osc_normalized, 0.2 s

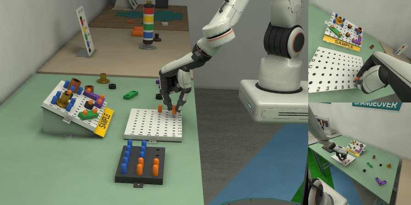R 458 185 60, -1 -1 -100, 83 -56 0, 0, tips 21 51 177, 23 82 178, 9 64 89, -14 60 80, -31 59 72. Camera 595 1799 591, -4 -95 -31, -100 3 3

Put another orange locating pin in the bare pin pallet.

[-0.001, -0.005, -0.028, 0.000, 0.000, 0.000, 1.00, 0.000, 0.000, 0.000, 0.000, 0.000, 0.000, 0.000, 0.000, 0.000, 0.000, 0.000, 0.000, 0.000, 0.000, 0.000]
